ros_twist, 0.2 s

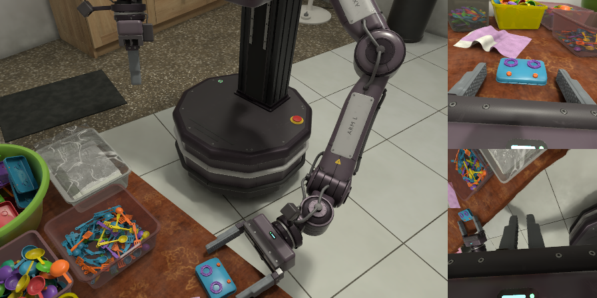R 485 73 219, 25 27 -93, -55 -75 -37, 13. L 605 451 15, 93 -31 -18, -31 -95 0, 105. Camera 873 673 647, -55 -48 -68, -67 74 2

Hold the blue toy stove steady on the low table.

right_twist: {linear: {x: 0.000, y: 0.000, z: 0.000}, angular: {x: 0.00, y: 0.00, z: 0.00}}
right_gripper: {position: 0.013}
left_twist: {linear: {x: 0.016, y: -0.006, z: -0.001}, angular: {x: 0.00, y: 0.00, z: 0.00}}
left_gripper: {position: 0.105}
